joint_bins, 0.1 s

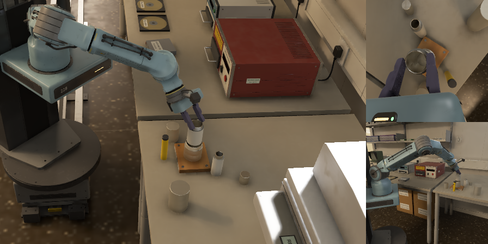R joints 39 60 66 90 -108 50 -130, 748 -32 159, 65 -1 -76, -3 -100 0, 38. Torso joints 419. Base. Camera 1343 -964 1130, -42 63 -66, 78 62 8

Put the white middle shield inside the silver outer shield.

128 128 128 128 127 128 129 99 128 128 128 128
